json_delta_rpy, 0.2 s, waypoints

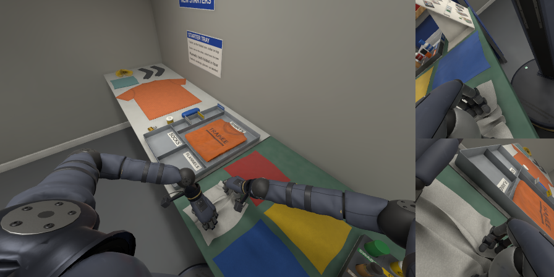R 462 64 16, 0 0 -100, 41 91 0, 43, tips 14 13 126, 21 63 123, 4 79 124, -13 78 122, -28 80 110. L 304 139 16, 0 0 -100, 41 91 0, 42, tips 14 -10 126, 20 -64 123, 4 -70 124, -13 -74 122, -28 -76 110. Base. Head 24 44. Camera 123 33 695, 66 29 -69, 41 -91 0

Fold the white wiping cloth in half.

{"right": {"position": {"x": 1.4, "y": 1.6, "z": -3.1}, "rotation": {"roll": 0.8, "pitch": -0.2, "yaw": 0.0}, "grip": 0.18, "thumb": {"thumb_x": 2.5, "thumb_y": 24.2, "thumb_z": -5.0}, "index": {"index_x": 0.0, "index_y": -6.5, "index_z": -1.0}, "middle": {"middle_x": 0.0, "middle_y": -7.4, "middle_z": 0.0}, "ring": {"ring_x": 0.0, "ring_y": -5.4, "ring_z": 0.0}, "little": {"little_x": 0.0, "little_y": -5.5, "little_z": 0.0}}, "left": {"position": {"x": -1.7, "y": -2.6, "z": -3.7}, "rotation": {"roll": -0.8, "pitch": 0.7, "yaw": -0.1}, "grip": 0.13, "thumb": {"thumb_x": 2.0, "thumb_y": -25.5, "thumb_z": -4.6}, "index": {"index_x": 0.0, "index_y": 5.9, "index_z": -1.5}, "middle": {"middle_x": 0.0, "middle_y": 5.5, "middle_z": -0.5}, "ring": {"ring_x": 0.0, "ring_y": 5.6, "ring_z": 0.0}, "little": {"little_x": 0.0, "little_y": 6.2, "little_z": 0.0}}, "base": {"forward": 0.1, "left": 0.0, "turn_left": 0.0}, "head": {"pan": -0.1, "tilt": 0.0}}
